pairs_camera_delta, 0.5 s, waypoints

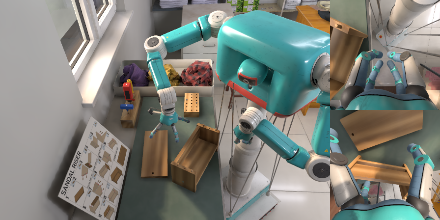R 25 100 1195, 8 74 67, 90 -35 28, 126, tips 0 -98 106, 66 0 123, 0 98 106, -66 0 123. L 347 130 1147, 9 46 89, 74 -63 25, 17, tips 0 16 123, 16 0 123, 0 -15 123, -16 0 123. Base. Camera 1090, -7 -73 -68

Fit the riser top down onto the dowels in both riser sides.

R: position x=-44 y=+4 z=+27 rotation rx=+3.1 ry=+28.7 rz=+24.7 thumb thumb_x=+0 thumb_y=-1 thumb_z=+0 index index_x=+0 index_y=+0 index_z=+0 middle middle_x=+0 middle_y=+0 middle_z=+0 ring ring_x=+0 ring_y=+0 ring_z=+0 | L: position x=+0 y=+0 z=+0 grip=+1 thumb thumb_x=+0 thumb_y=+0 thumb_z=+0 index index_x=+0 index_y=+0 index_z=+0 middle middle_x=+0 middle_y=+0 middle_z=+0 ring ring_x=+0 ring_y=+0 ring_z=+0 | base forward=+0 left=+0 turn_left=+0.0
